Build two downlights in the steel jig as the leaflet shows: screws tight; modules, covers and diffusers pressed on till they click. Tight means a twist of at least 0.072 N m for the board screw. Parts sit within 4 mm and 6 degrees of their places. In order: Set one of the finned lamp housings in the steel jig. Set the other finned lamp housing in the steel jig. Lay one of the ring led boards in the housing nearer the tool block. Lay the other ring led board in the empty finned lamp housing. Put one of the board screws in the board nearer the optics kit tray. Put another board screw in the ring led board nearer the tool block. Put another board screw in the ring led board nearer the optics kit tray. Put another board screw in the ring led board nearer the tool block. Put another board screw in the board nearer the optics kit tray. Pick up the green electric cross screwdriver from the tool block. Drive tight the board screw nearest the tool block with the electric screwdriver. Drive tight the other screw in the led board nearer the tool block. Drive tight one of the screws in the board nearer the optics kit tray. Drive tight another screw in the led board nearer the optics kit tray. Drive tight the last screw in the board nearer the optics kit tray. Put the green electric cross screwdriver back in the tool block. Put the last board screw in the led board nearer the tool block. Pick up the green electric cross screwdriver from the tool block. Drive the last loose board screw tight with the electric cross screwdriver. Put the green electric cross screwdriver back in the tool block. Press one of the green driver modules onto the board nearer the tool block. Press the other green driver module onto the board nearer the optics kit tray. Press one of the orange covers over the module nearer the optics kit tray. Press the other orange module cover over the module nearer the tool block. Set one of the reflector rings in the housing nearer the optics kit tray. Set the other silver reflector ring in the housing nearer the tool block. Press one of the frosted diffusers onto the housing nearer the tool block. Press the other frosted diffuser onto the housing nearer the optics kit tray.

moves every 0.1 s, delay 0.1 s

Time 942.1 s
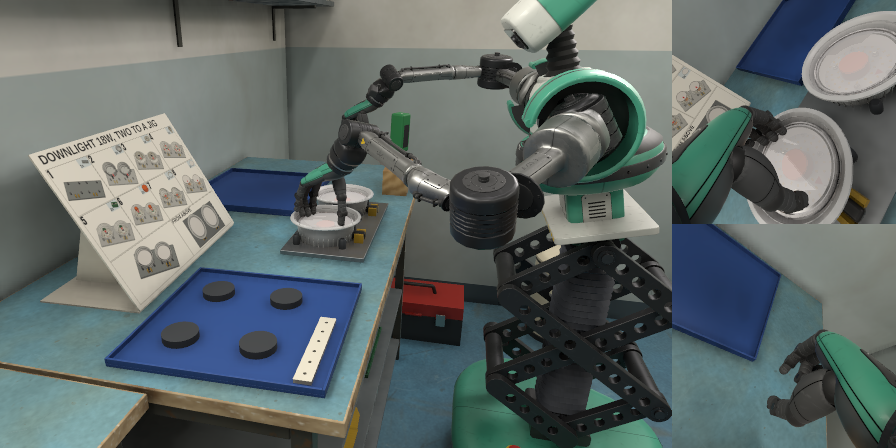C521 R514582633499600500409499541018t515523624i515570626m506544575r490540566l479539559e618530647 L493595513498600501572502431076t515499624i521408625m504409625r488407622l472406607e551560422

hold
L501514499m500495502
hold
Lm500494502
Lt502498501
L501515500
hold
Lm501493501
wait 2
L499503500500500499500t502498500
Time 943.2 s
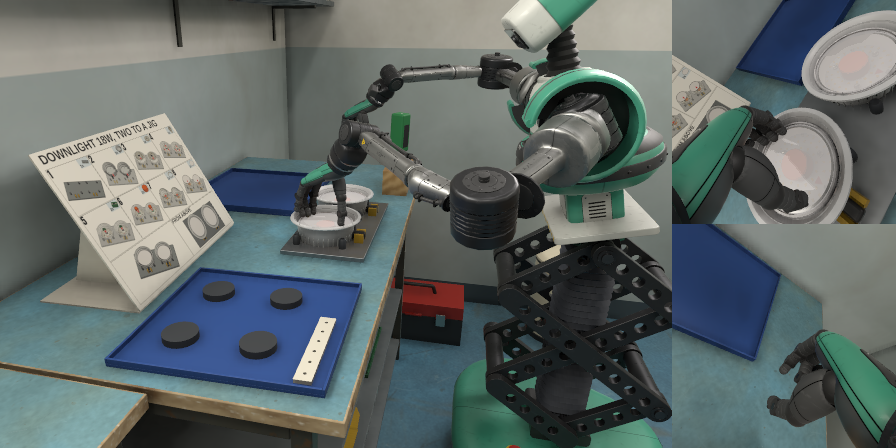C521 R514582633499600500409499541018t515523624i515570626m506544575r490540566l479539559e618530647 L493595513498600501572502431076t515499625i521408625m504409625r488407622l472406607e551560422

L500504500499500498500m500492502
L500502500m500493501
L501499500t499501500m500496501
L501496500
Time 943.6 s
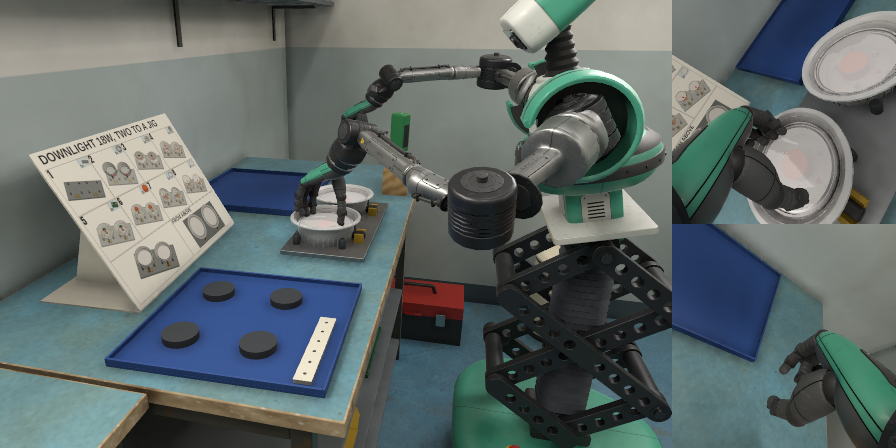C521 R513582633499600500409499541018t515523624i515570626m506544575r490540566l479539559e618530647 L493595513499600500572501431076t516497625i521408625m504404626r488407622l472406607e551560422

L500493500t499502500m500498500
L500494500m500504499
L500497500m499506499
hold
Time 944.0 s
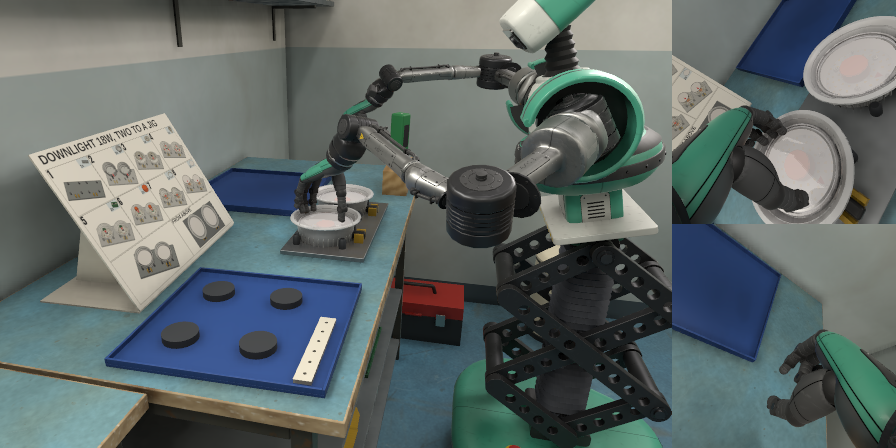C521 R513582633499600500409499541018t515523624i515570626m506544575r490540566l479539559e619530647 L493593513500600500572500431078t515499625i521408625m505404626r488407622l472406607e551559422

hold
L500502500
L500504500
L501506500
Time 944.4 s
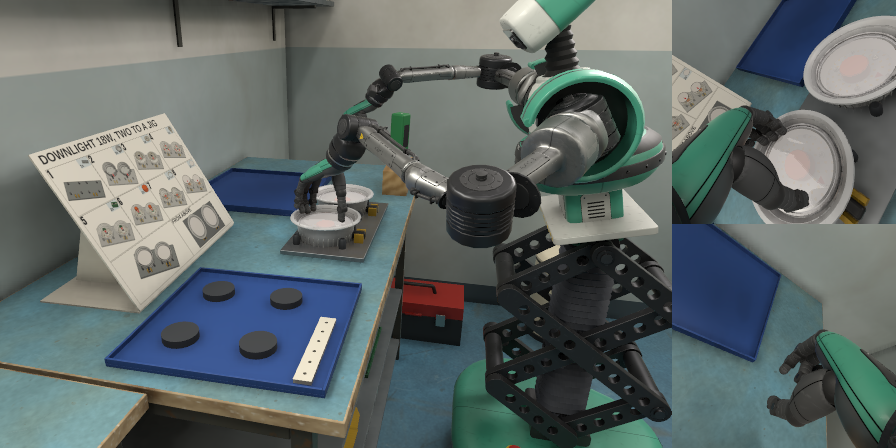C521 R513582633499600500409499541018t515523624i515570626m506544575r490540566l479539559e618530647 L493593513500600500572500431076t515499625i521408625m504407626r488407622l472406607e551559422

L501505500
L500503500
hold
hold
